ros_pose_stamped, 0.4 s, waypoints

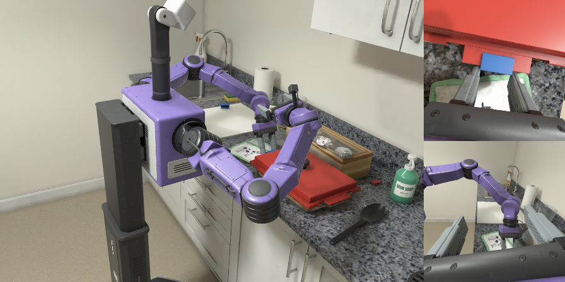R 397 -174 342, 18 98 -7, 95 -16 29, 94. L 525 -23 55, -1 -43 -90, -100 2 0, 47. Base. Camera -447 -1153 823, 47 76 -45, 86 -51 3
right_pose: {position: {x: 0.3974, y: -0.1741, z: 0.3418}, orientation: {x: -0.489, y: -0.544, z: -0.582, w: 0.355}}
right_gripper: {position: 0.0940}
left_pose: {position: {x: 0.5253, y: -0.0232, z: 0.0546}, orientation: {x: 0.684, y: -0.695, z: 0.153, w: 0.156}}
left_gripper: {position: 0.0468}
base: {forward: 0.0000, left: 0.0000, turn_left: 0.000}

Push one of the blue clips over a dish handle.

right_pose: {position: {x: 0.3976, y: -0.1739, z: 0.3417}, orientation: {x: -0.488, y: -0.544, z: -0.582, w: 0.355}}
left_pose: {position: {x: 0.5253, y: -0.0252, z: 0.0547}, orientation: {x: 0.687, y: -0.694, z: 0.156, w: 0.151}}
left_gripper: {position: 0.0618}
base: {forward: 0.0000, left: 0.0000, turn_left: 0.001}
